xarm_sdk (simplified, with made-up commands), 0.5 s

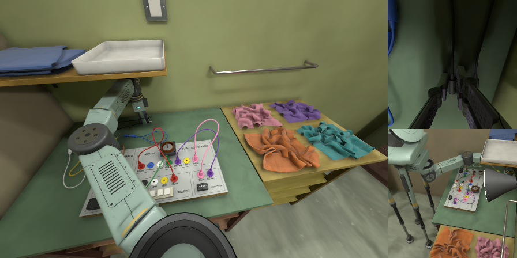R 874 166 21, 0 0 -100, 99 13 0, 13. Base. Camera 237 -15 512, 72 -13 -69, -18 -98 0
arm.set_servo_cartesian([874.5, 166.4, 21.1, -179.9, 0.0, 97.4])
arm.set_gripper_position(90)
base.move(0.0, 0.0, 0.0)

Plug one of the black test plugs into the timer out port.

arm.set_servo_cartesian([851.5, 167.0, 41.5, -180.2, -9.4, 81.8])
arm.set_gripper_position(78)
base.move(0.0, -0.1, 0.0)
